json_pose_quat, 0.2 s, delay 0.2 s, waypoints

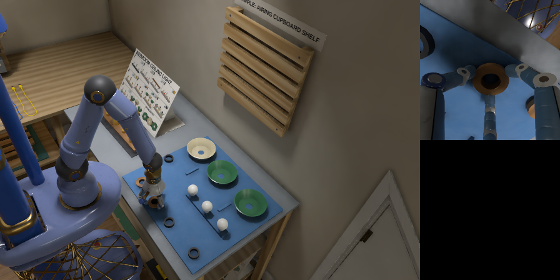R 307 -150 28, 0 0 -100, -2 100 0, 50, tips 0 -32 147, 29 17 147, -29 17 147. Base. Camera -52 -881 1200, 46 54 -70, 81 -58 8
{"arm": {"position": [0.307, -0.150, 0.028], "rotation": [0.001, 0.012, -1.000, 0.002], "gripper": 0.050, "thumb": [0.000, -0.032, 0.147], "index": [0.029, 0.017, 0.147], "middle": [-0.029, 0.017, 0.147]}, "base": [0.000, 0.000, 0.000]}

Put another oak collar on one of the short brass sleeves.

{"arm": {"position": [0.308, -0.144, 0.042], "rotation": [0.002, 0.015, -1.000, 0.002], "gripper": 0.034, "thumb": [0.000, -0.016, 0.141], "index": [0.008, 0.005, 0.138], "middle": [-0.008, 0.005, 0.138]}}
